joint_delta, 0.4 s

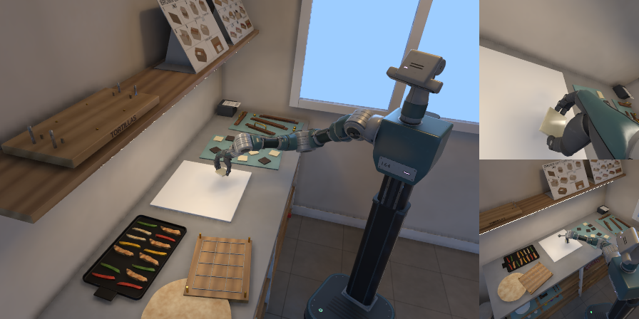R joints -21 48 40 93 15 -86 70, 294 -683 85, 3 -4 -100, -8 -100 3, 47, tips 15 15 124, 24 77 125, 7 77 125, -10 43 56, -22 42 51. Torso joints 795. Base. Camera 1265 270 1009, -64 -56 -53, -67 74 3

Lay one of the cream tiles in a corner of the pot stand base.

R583514367540497504511486t501513498i499492499m500493499r500500500l500500500 B500500500
